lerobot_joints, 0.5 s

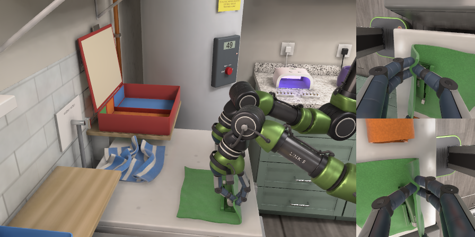R joints -18 8 106 -8 -89 -163, 495 -96 68, -24 0 -97, -97 1 24, 0, tips 0 -6 145, 12 7 147, -12 7 147. L joints -20 9 105 -8 -89 -163, 497 77 68, -24 0 -97, 97 -2 -24, 0, tips 0 2 144, 12 -10 147, -12 -10 146. Torso joints 670. Base. Camera 575 778 628, 10 -90 -42, -99 -12 1
{"right_j1.pos": -17.5, "right_j2.pos": 8.1, "right_j3.pos": 106.2, "right_j4.pos": -7.9, "right_j5.pos": -89.3, "right_j6.pos": -163.4, "right_grip.pos": 0, "right_thumb_x.pos": 0.0, "right_thumb_y.pos": -5.5, "right_thumb_z.pos": 145.0, "right_index_x.pos": 11.5, "right_index_y.pos": 6.7, "right_index_z.pos": 147.1, "right_middle_x.pos": -11.5, "right_middle_y.pos": 7.2, "right_middle_z.pos": 146.9, "left_j1.pos": -19.7, "left_j2.pos": 9.0, "left_j3.pos": 104.9, "left_j4.pos": -8.1, "left_j5.pos": -89.0, "left_j6.pos": -163.0, "left_grip.pos": 0, "left_thumb_x.pos": 0.0, "left_thumb_y.pos": 2.2, "left_thumb_z.pos": 144.1, "left_index_x.pos": 11.5, "left_index_y.pos": -10.5, "left_index_z.pos": 146.7, "left_middle_x.pos": -11.5, "left_middle_y.pos": -10.4, "left_middle_z.pos": 146.4, "t1.pos": 670.4, "forward.pos": 0.0, "left.pos": 0.0, "turn_left.pos": 0.0}

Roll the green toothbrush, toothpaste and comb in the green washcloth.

{"right_j1.pos": -15.0, "right_j2.pos": 16.6, "right_j3.pos": 93.1, "right_j4.pos": -4.0, "right_j5.pos": -94.7, "right_j6.pos": -165.1, "right_grip.pos": 0, "right_thumb_x.pos": 0.0, "right_thumb_y.pos": 9.8, "right_thumb_z.pos": 137.3, "right_index_x.pos": 11.5, "right_index_y.pos": -7.2, "right_index_z.pos": 140.9, "right_middle_x.pos": -11.5, "right_middle_y.pos": -5.8, "right_middle_z.pos": 140.9, "left_j1.pos": -17.3, "left_j2.pos": 17.7, "left_j3.pos": 91.5, "left_j4.pos": -4.4, "left_j5.pos": -94.2, "left_j6.pos": -164.6, "left_grip.pos": 0, "left_thumb_x.pos": 0.0, "left_thumb_y.pos": -11.3, "left_thumb_z.pos": 136.5, "left_index_x.pos": 11.5, "left_index_y.pos": 2.4, "left_index_z.pos": 140.8, "left_middle_x.pos": -11.5, "left_middle_y.pos": 1.5, "left_middle_z.pos": 141.5, "t1.pos": 670.4, "forward.pos": 0.0, "left.pos": -0.2, "turn_left.pos": 0.0}
